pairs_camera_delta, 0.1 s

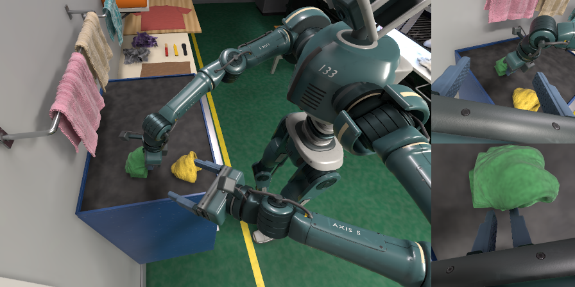R -228 68 757, -32 55 77, -17 -84 52, 20. L -65 83 502, -83 -24 50, 51 -67 54, 90. Base. Camera 1639, 4 -62 -79

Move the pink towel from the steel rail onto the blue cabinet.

R: position x=+10 y=-4 z=-2 rotation rx=-0.1 ry=-0.1 rz=+0.0 | L: position x=+0 y=+0 z=+0 | base forward=+0 left=+0 turn_left=+0.0
